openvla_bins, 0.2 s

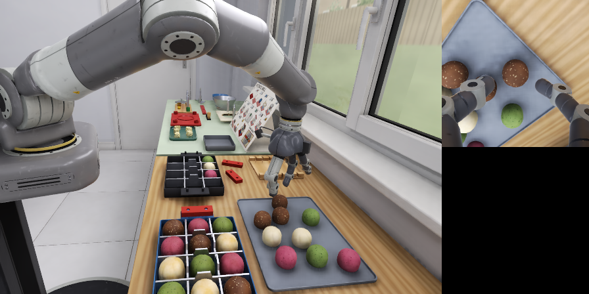R 178 110 773, -5 93 38, 66 -25 71, 54, tips 0 -40 176, 30 125 157, 0 37 178, -30 124 158. Base. Camera 462, 5 -93 -37

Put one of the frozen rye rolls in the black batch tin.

132 132 127 128 128 128 90 128 128 128 128 128 128 128 128 128 128 128 128 128 128 128
